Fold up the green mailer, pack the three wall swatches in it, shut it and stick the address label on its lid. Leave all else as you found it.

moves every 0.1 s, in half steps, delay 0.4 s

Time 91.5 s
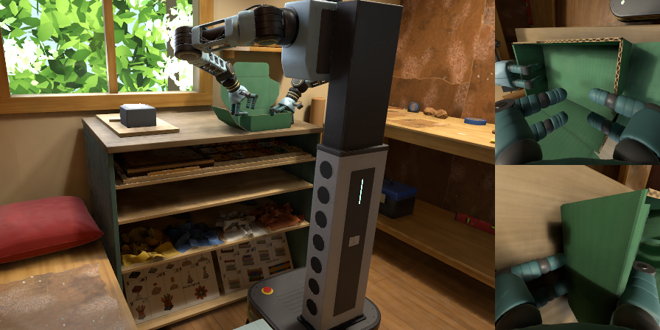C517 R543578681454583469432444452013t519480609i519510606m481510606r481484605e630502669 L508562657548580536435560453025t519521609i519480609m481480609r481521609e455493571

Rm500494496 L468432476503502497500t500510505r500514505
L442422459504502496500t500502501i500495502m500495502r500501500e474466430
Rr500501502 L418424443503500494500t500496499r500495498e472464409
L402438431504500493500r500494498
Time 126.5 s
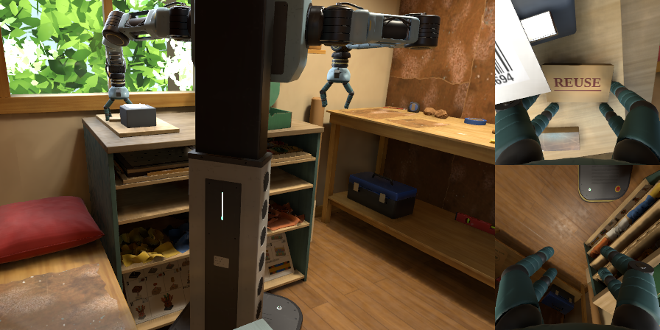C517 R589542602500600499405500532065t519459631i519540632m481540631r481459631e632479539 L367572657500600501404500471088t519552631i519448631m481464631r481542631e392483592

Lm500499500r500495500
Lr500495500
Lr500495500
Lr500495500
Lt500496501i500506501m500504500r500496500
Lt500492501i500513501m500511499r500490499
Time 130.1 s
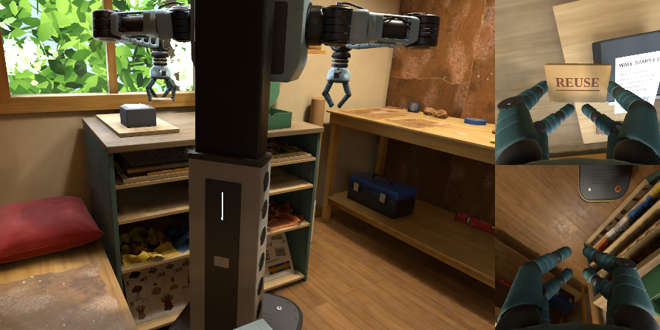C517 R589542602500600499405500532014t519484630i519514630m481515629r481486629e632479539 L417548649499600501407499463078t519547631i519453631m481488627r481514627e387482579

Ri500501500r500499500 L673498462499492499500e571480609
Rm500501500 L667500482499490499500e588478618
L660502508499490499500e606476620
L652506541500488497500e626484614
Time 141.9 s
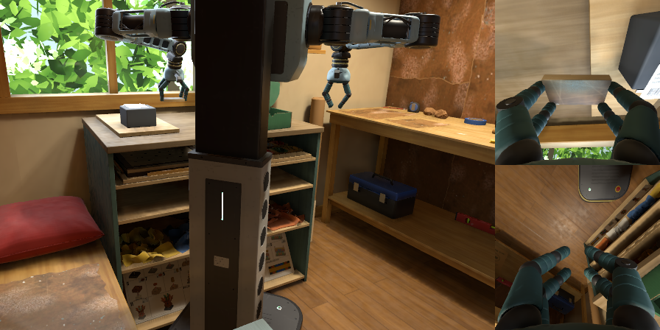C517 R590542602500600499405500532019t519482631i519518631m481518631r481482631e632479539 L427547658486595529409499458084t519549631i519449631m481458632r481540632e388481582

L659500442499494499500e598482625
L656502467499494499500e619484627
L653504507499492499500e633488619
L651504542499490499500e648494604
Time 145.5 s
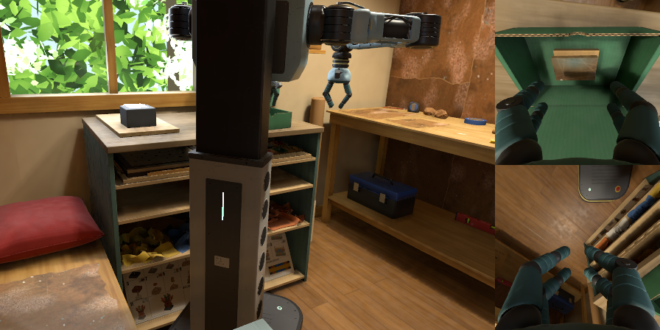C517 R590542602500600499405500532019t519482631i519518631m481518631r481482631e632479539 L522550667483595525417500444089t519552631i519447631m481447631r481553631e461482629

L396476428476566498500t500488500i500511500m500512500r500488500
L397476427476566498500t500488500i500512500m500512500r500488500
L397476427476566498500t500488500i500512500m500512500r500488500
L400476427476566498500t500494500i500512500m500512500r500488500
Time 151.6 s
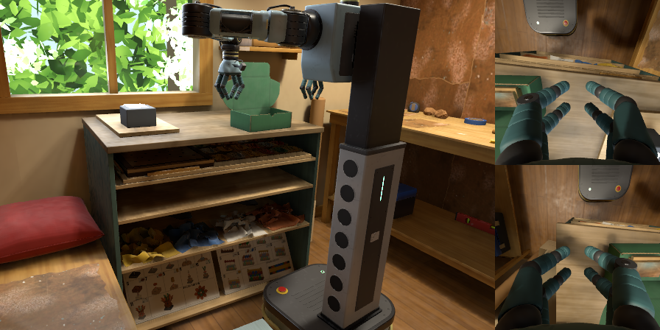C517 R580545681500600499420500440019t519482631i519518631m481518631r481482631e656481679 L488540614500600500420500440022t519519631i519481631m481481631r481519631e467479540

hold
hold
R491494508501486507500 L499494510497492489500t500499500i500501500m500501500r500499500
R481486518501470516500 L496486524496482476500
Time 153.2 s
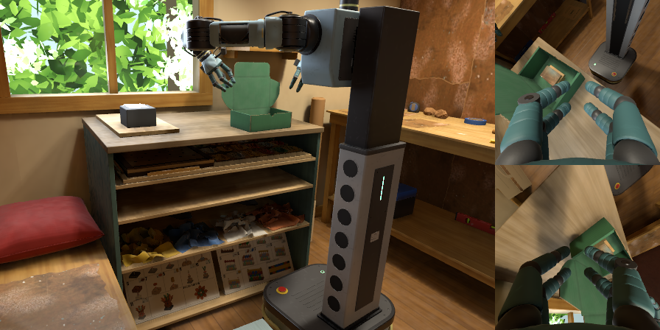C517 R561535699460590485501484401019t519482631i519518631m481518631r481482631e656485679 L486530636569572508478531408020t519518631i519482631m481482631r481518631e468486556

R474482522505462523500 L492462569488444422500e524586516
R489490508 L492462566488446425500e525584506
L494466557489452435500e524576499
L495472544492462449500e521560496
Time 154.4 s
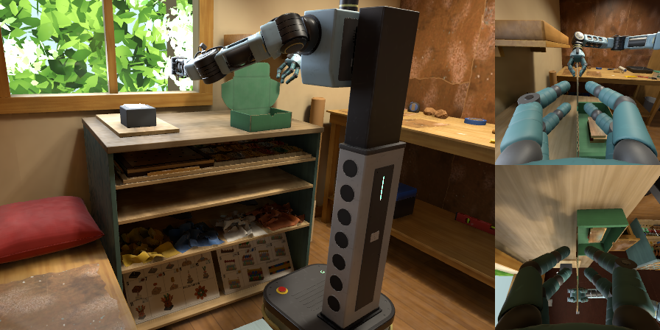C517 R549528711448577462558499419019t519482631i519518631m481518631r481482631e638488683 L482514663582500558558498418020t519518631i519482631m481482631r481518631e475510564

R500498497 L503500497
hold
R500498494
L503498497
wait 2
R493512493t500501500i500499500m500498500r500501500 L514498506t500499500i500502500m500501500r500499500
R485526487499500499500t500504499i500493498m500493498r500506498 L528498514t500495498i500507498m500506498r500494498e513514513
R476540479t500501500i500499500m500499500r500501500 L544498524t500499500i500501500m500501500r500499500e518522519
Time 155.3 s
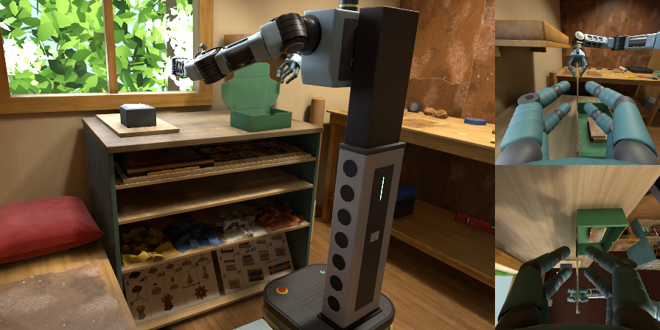C517 R549527710448577462558499418019t519482631i519518631m481518631r481482631e638488683 L482514663582500558558498418020t519518631i519482631m481482631r481518631e475510564

R471546476t500504499i500494498m500495498r500505499 L549498530t500496499i500506498m500506498r500495498e522526523
R471546476t500504501i500497501m500497501r500502501 L548498532t500497501i500503501m500503501r500497501e520520523
R473542476r500503501 L541498524i500504501
R482528481t500504500i500497501m500497501r500503501 L527498516t500496501i500503501m500502501r500498501
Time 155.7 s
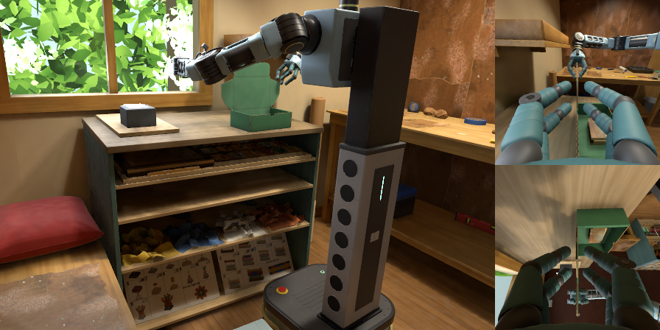C517 R548530709449577462558498418015t519484631i519515631m481515631r481485630e638489683 L485514665582500558558498418015t519516630i519485631m481485630r481516630e476511565

Rt500506499i500496500m500495500r500504500 Lt500495500i500505500m500504500r500496500
R497506494t500506500i500495500m500495500r500505500 Lt500494500i500505500m500505500r500495500
Rt500505500i500495500m500495500r500505500 L503498497501500501500t500494500i500505500m500505500
Rt500499500i500499500m500498500r500505500 L504500493510500507500t500499500i500501500m500505500r500496500
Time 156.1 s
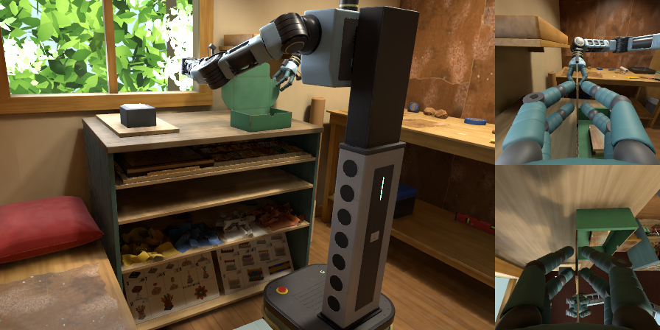C517 R543537706449577461558497419008t519488632i519512631m481512631r481487631e635492683 L492514670582500558558498418008t519513631i519489631m481488631r481513631e478514567

Rt500503499i500497499m500497499r500503499 L507502490522500517500t500497499i500504498m500503499r500498499
R500500497t500509496i500487494m500488494r500511495 L513504482544500530500t500491495i500514493m500511494r500489494
Rt500515493i500479489m500479489r500518490 L519508476563500544500t500486492i500522488m500519489r500480489
Rt500517491i500476486m500475485r500522487 L521512470577500553500t500484491i500526485m500521487r500476486
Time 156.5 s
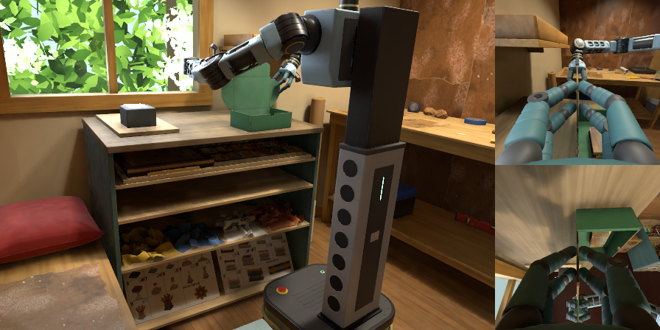C517 R542538705449577461558498418000t519493632i519509632m481508632r481491631e634493683 L493514670582500558558499418000t519508632i519492632m481492631r481509631e479515568

L520518469583500559500t500486493
Rr500520488 L519524470586500562500i500525485m500519489e513530473
Rt500515492 L516530473587500563500r500477487e513528476
L514536477587500563500e516528482
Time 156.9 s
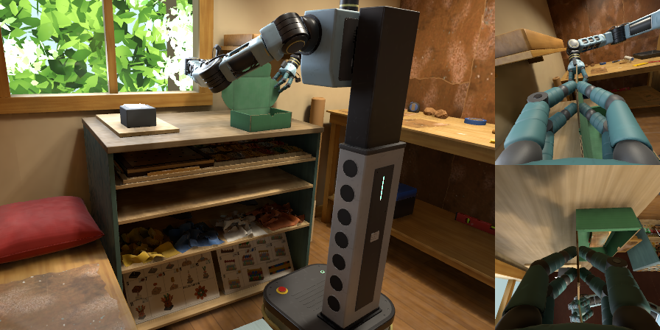C517 R542539705449577461558498419000t519494631i519507631m481507631r481494631e634493683 L495514668581500558556528422000t519505630i519492631m481495630r481508631e479517566

L510538482587500563500e520530489
L509540486587500563500e521528496
L506542489587500563500e523528500
L503542494587500563500e524524507
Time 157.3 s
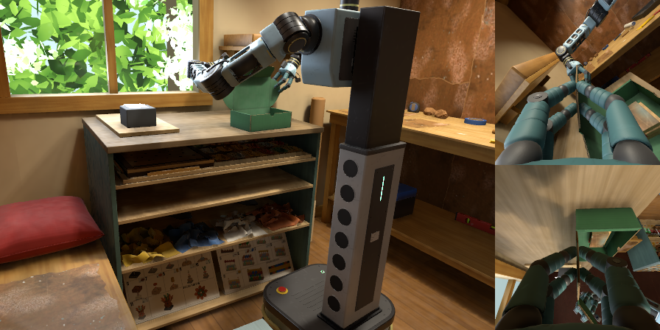C517 R542539705449577461558498418000t519494631i519507631m481507631r481494630e634493683 L498517664581500558539575446000t519505630i519492631m481495630r481508630e481522561

L500542497584500560500e523522512
L499538501576500554500e520516517
L499530501560500544500
L500512500524500519500
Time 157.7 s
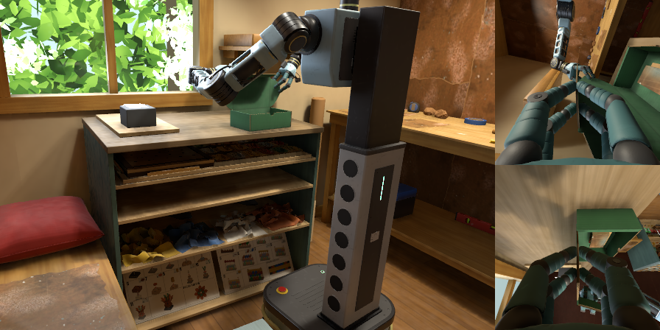C517 R542539705449577461558498418000t519494631i519507631m481507631r481493631e634493683 L499523661581500558508599489000t519505630i519492631m481494630r481507630e484527559

L500494497486500491500
L501478496452500466500
L503468494430500451500
L500462497418500443500e476478493
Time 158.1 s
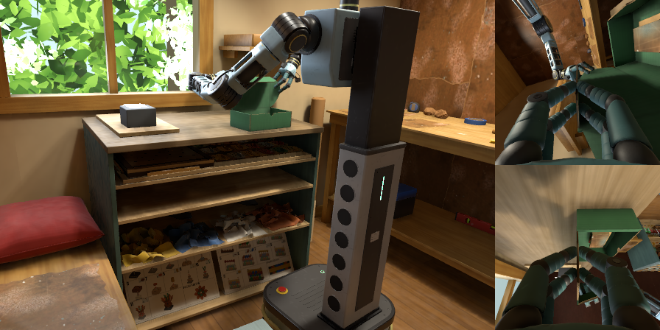C517 R542539705449577461558498418000t519494631i519507631m481507631r481493630e634493683 L499529662582500558480594528000t519505630i519492631m481494630r481507630e487530560

L499462501416500440500t500490495i500520490m500516492r500483491e475472497
L496464504418500443500t500497498i500507497m500506497r500494497
L496468504427500448500t500501500i500499500m500499500r500501500
L497476503447500463500t500503500i500496500m500497500r500503500
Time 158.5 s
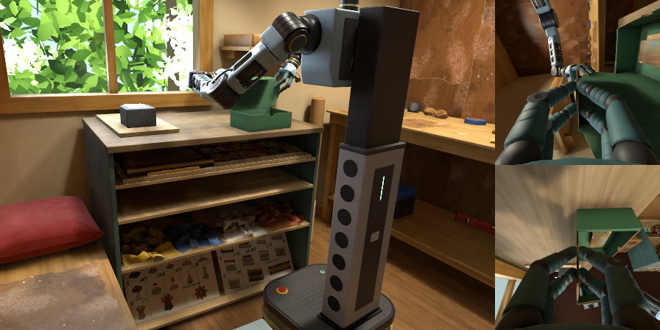C517 R542539705449577461558498418000t519494631i519507631m481507631r481493631e634493683 L499526661582500558496600505000t519505630i519492631m481494630r481507630e487529560

L499484501469500477500t500504500i500495500m500496500r500505500
Lt500510500i500491499m500491500r500510500
L500496497t500507500i500495500r500506500
L497498494t500506500i500495500r500505500
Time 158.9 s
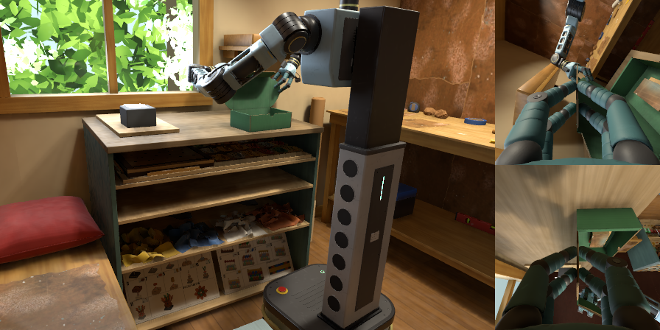C517 R542539705449577461558498418000t519494631i519507631m481507631r481493630e634493683 L499520662582500558525590464000t519507631i519491631m481492631r481508631e483525559

L489498489
L472498477
L456500467503502506500t500501500
L448502467517512520500r500501500
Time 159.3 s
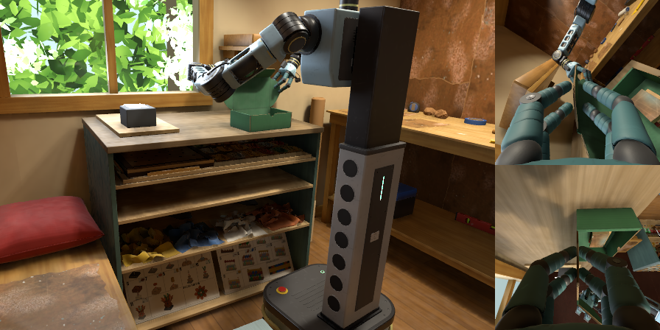C517 R542539705449577461558498419000t519494631i519507631m481507631r481493630e634492683 L498519663582500558531584456016t519516631i519484631m481484631r481516631e482524559

L449502474532522538500
L456504484549534556500
L465504493560542570500
L469506497566548578500
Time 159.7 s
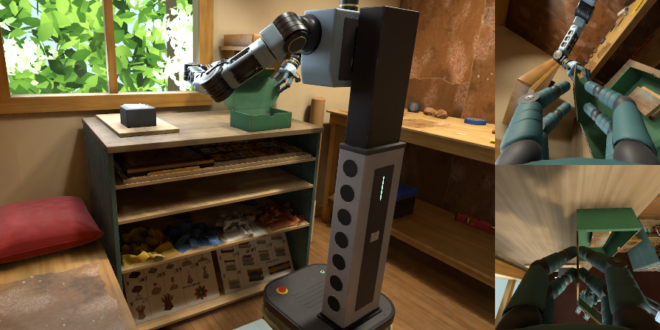C517 R542539705449577461558498419000t519494631i519507631m481507631r481493630e634492683 L494519659582501557530585456019t519518631i519482631m481482631r481517631e481523558

L470504498569550581500
L470504498570550583500
L472502497570550583500e495426547
L473504496569550584500
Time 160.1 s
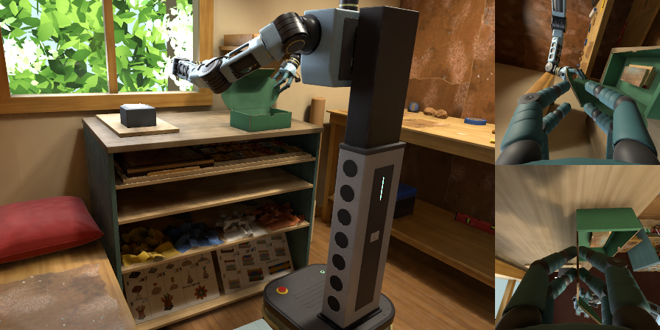C517 R542539705449577461558498418000t519494631i519507631m481507631r481493630e634492683 L486521657589513544497598478020t519518631i519482631m481482631r481518631e480518566

L472504494569548584500
L470504493570548583500
L472506494569548581500
L476510496567548580500
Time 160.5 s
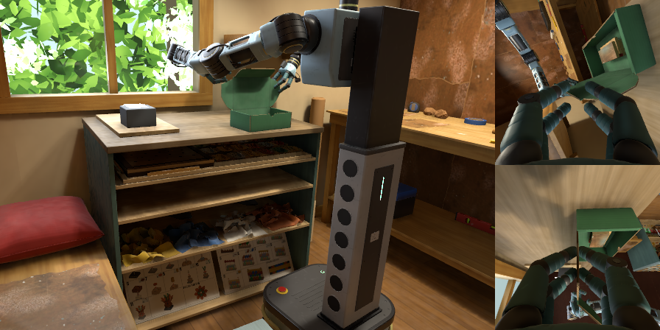C517 R542539705449577461558498419000t519494631i519507631m481507631r481493630e634492683 L481522656587539530454586522020t519518631i519482631m481482631r481518631e479506577

L482514498563544575500
L491520503549536558500
L503524506532524538500
L508520506517512520500
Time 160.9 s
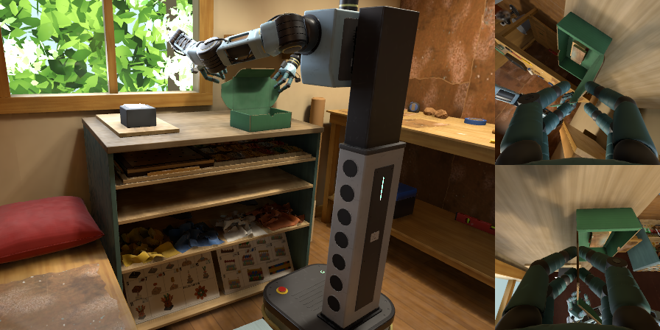C517 R542539705449577461558498418000t519494631i519507631m481507631r481493630e634493683 L476524656571565529435543562020t519518631i519482631m481482631r481518631e477501576

hold
hold
hold
hold
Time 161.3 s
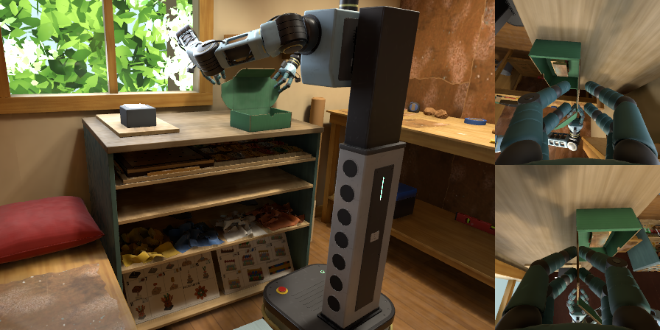C517 R542539705449577461558498418000t519494631i519507631m481507631r481493630e634493683 L474527657554576535441505581020t519518631i519482631m481482631r481518631e474504569

L506506500i500501499
L511512503t500497499i500507498m500506498r500495499e501500501
L518524507t500498500i500502500m500502500r500498500
L525534512503500500500t500497499i500506498m500506498r500494498
L530540513t500497501i500502501m500502501r500497501
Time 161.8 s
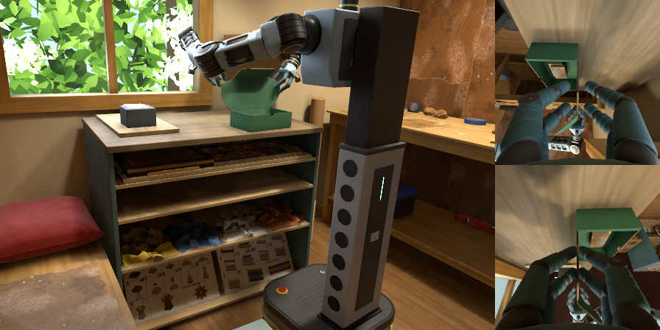C517 R542539705449577461558498419000t519494631i519507631m481507631r481493630e634493683 L475529657553577536442502581020t519518631i519482631m481482631r481518631e474505568

L531542514t500497501i500503501m500503501
L527534510501498501500t500497501i500502501r500498501
L518524507t500495500i500504500m500504500r500496500
L511512503t500495500i500505500m500505500r500495500
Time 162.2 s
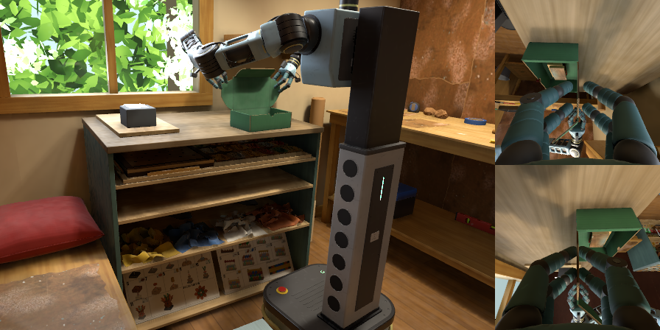C517 R542539705449577461558498418000t519494631i519507631m481507631r481493630e634493683 L477533659553577536442502581013t519515630i519487630m481486630r481514630e475506568

Lt500495500
L504502499t500495500i500504500m500504500r500496500
Lt500499500i500501500r500499500
Lt500494497i500510496m500509496r500490496
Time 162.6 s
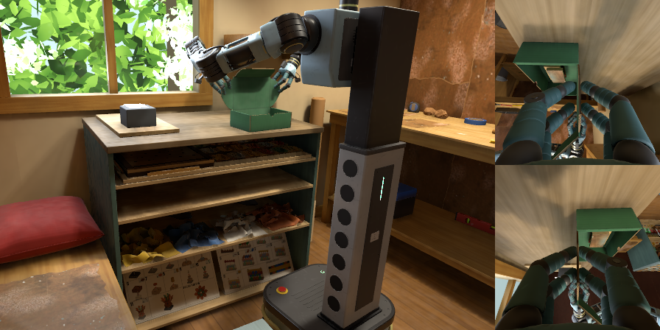C517 R542539705449577461558498419000t519494631i519507631m481507631r481493630e634493683 L481538661552577537441501581005t519511631i519490631m481489631r481511631e476509568

R501498496499502501500 L503500497500498500500t500488493i500519489m500517490r500482490
R504498493500512500500 L506500494500488500500t500485491i500524485m500522486r500477486
R504498487501526501500 L510500490500476500500i500523486m500521487
R507498479503546500500 L516500485500456500500t500486493i500522487m500520488r500479488
R510498470503562500500 L521498479500438500500
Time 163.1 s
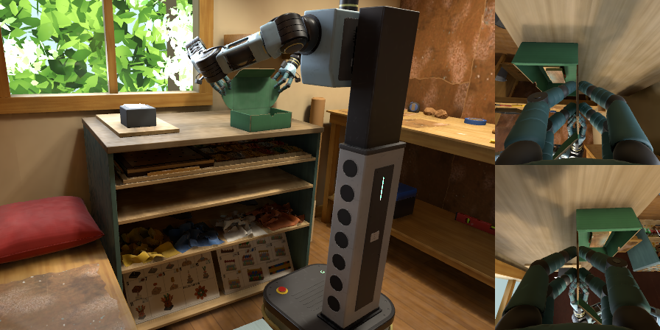C517 R542539705449577461558498419000t519494631i519507631m481507631r481493630e634493683 L481538661552577537441501581000t519508631i519492631m481493631r481509631e476509568

R512500463503574503500e582482484 L527500476501426501500
R510500459503578503500e575476482 L533500476503420500500
R507502456503580506500 L536502479506420500500
R505502456503580506500 L538502482506420500500
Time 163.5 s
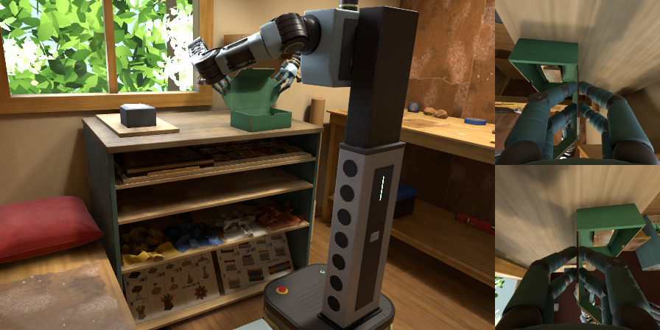C517 R542539704445577468548498412000t519494631i519507631m481507631r481493630e640492683 L482539660548577543433501574000t519507630i519494630m481494630r481507630e475511564

R499504456503580509500 L540504486508420500500
R495504458503580509500 L541504490508420500500
R490504459504580510500 L541504493511418500500
R488504462504582510500 L540504498511418500500
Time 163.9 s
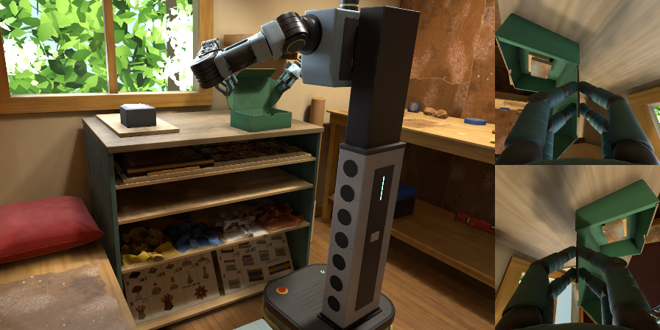C517 R544539699437577495509501400000t519493631i519507631m481507631r481494630e652489680 L486539657525577559408499540000t519507630i519494630m481494630r481507630e474513550

R485504465504582513500 L538506502513418502500
R483506466507582516500 L540506503516420502500
R486510466511576520500 L538510502521424504500
R490516465517568526500 L538516496528432506500
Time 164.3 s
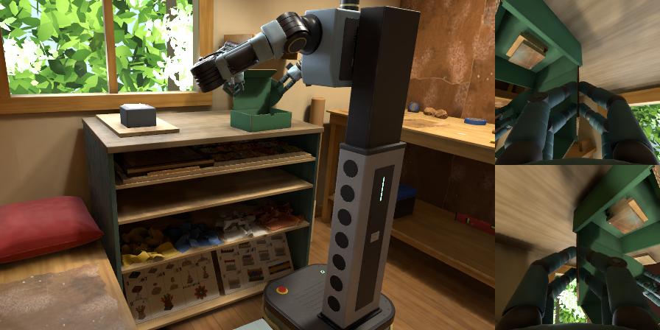C517 R544539693438575524466503406000t519493631i519507631m481506631r481493630e654489679 L492539655496574567400497497000t519507630i519494630m481494630r481507630e475516547

R503526463529550533500e432556497 L537528486541450516500
R514538461543530541500e459564487 L533538473551470529500
R524550462556512543500e482566481 L530550465559490540500
R527556465562500543500 L524556462559502546500
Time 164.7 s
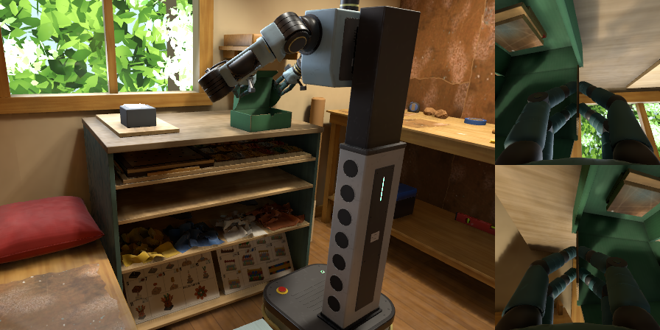C517 R542540688449569552430502429000t519493631i519507631m481506631r481493630e643495682 L497540655466569564411498455000t519507630i519494630m481494630r481507630e481525555

R524552471556494534500 L519554468551508543500
R520542478545492526500 L514544475538510536500
R514526486530494516500 L511530483524508524500
hold
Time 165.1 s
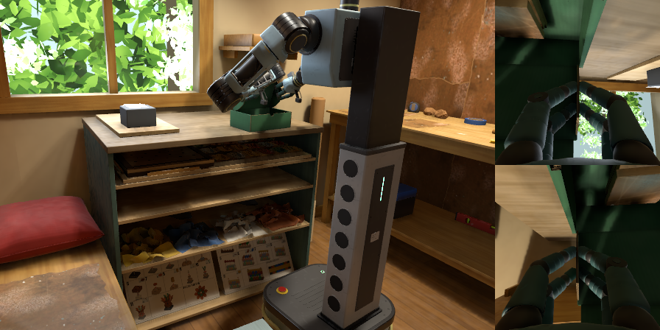C517 R543545683451547573416498445000t519493631i519506631m481507631r481493630e635504681 L502544653445546569422502437000t519507630i519494630m481493630r481506630e488532554

hold
hold
hold
hold
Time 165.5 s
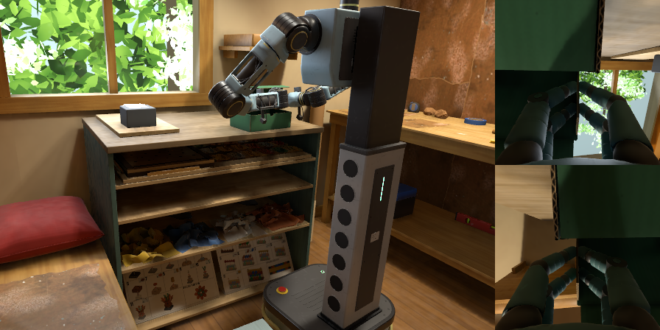C517 R547551679443517580419500442000t519493631i519507631m481507631r481493630e634512677 L504551649442517579420501441000t519507630i519494630m481493630r481506630e490534545

Lt500493497i500511495m500511495r500489495
R500498497 Lt500501500i500501500m500499500r500499500
Lt500502500i500498500m500498500r500502500
Lt500504500i500496500m500496500r500504500
Lt500507500i500491500m500492500r500507500
Lt500508500i500491500r500508500
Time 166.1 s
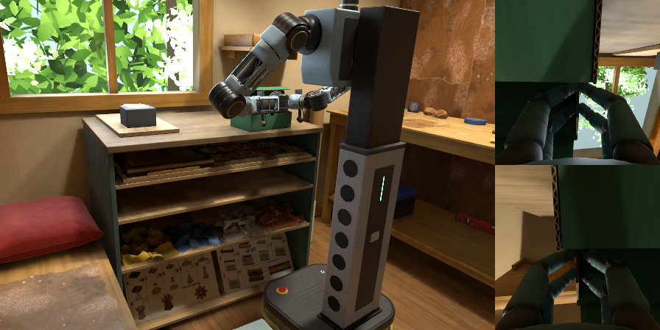C517 R547552679442515580419500442000t519494631i519507631m481506631r481493630e634513677 L505551648442514580419501442000t519507630i519494630m481493630r481507630e490535544

Lr500506500
Lt500502500
Lr500501500
hold
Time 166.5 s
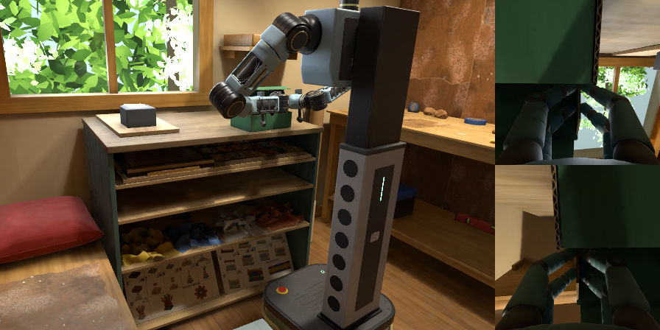C517 R547552679442515580419500442000t519494631i519507631m481506631r481493630e634513677 L505552648442514580419500441007t519512631i519490631m481489630r481511631e490535544

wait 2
L501498496
L507498490
L517496475
L533492456
L542490440499500499500t500504500i500496500m500495500r500504500
L540488427497502500500e496496465
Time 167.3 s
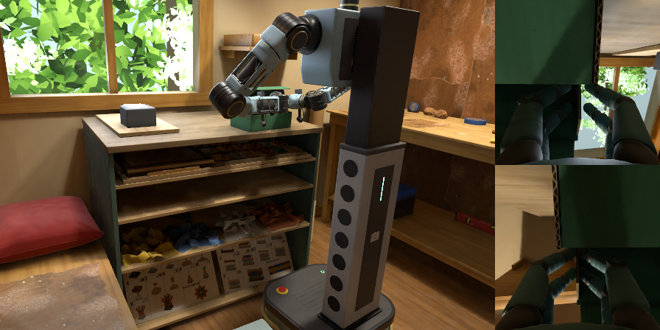C517 R547552679442515580419500442000t519494631i519507631m481506631r481493630e634513677 L505552648442514580419500441018t519517631i519483631m481484630r481517631e490535545

L513490425489508500500t500508500i500491500m500491500r500509500
L469492429479518501500r500507500
L434494447463532500500
L420490472446548500500
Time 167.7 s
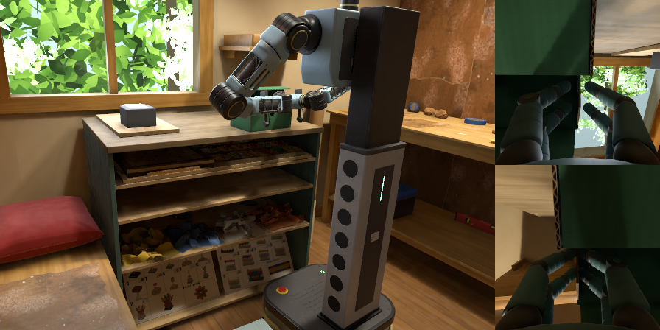C517 R547552679442515580419500442000t519494631i519507631m481506631r481493630e634513677 L509551643442514580419500441019t519518631i519482631m481483630r481517631e491535542

L425486498434560501500t500508500i500492500m500492500r500508500
L438480514425566501500
L452470522424568499500
L466456522425568498500t500502500
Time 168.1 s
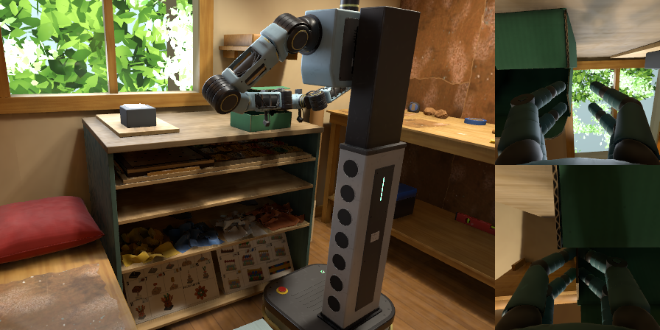C517 R547552679442515580419500441000t519494631i519507631m481506631r481493630e634513677 L507550632449523583414494449035t519525631i519474631m481475631r481525631e484527531

L479444521426568497500
L490434518424572497500
L501428518419576495500
L517424523414580495500
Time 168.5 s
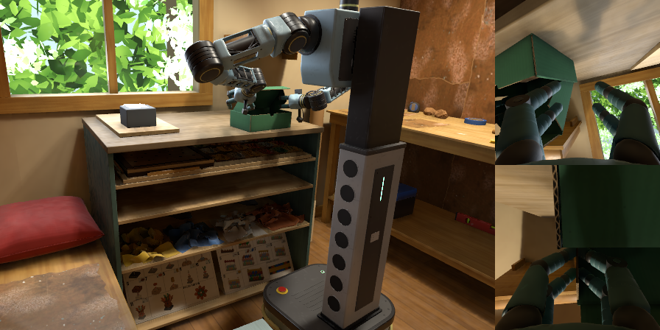C517 R547552679442515580419500442000t519494631i519507631m481507631r481493630e634513677 L496549633476555580403480485049t519533631i519468631m481468631r481532631e473503524

L534424529412582496500
L556428540412582496500e524460724
L577434550415578499500e555450732
L596448560428564501500e577444713
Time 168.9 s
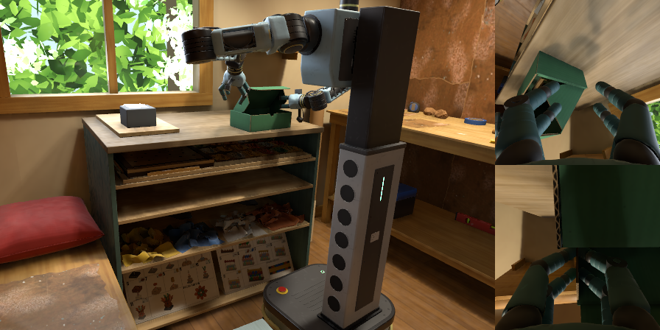C517 R547552679442515580419500442000t519494631i519507631m481506631r481493630e634513677 L492541636502584554406484528050t519533631i519467631m481467631r481533631e469495533

L607466569446548502500e593448686
L613484574469528503500e596464646
L614498579e597480618
L612508580e595494600
